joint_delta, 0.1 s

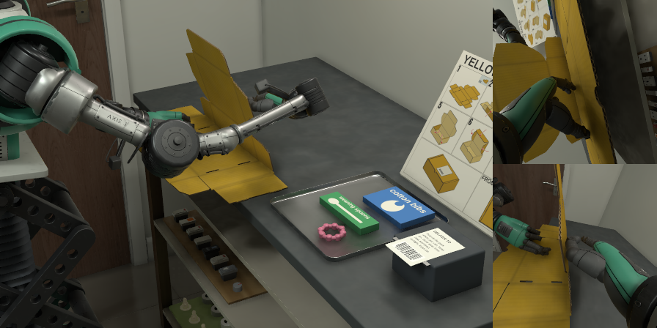R joints 57 27 -31 60 98 -90 -50, 548 -134 905, -33 38 -87, 33 90 27, 44, tips 56 83 70, 26 137 104, 5 146 110, -16 140 103, -37 121 88. L joints 32 27 -73 120 -32 -83 9, 435 35 838, 64 55 -54, -67 74 -4, 92, tips 15 7 124, 24 -101 125, 6 -100 126, -10 -40 66, -22 -39 60. Torso joints 250. Base. Camera -191 -1657 1679, 37 81 -45, 90 -44 -3

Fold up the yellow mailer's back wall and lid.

R486548541497499523396501t501500501i499503497m500500500l500500500 L515515533530597495483495t500500500i504510503m500500500r500500500l500500500 B500500500
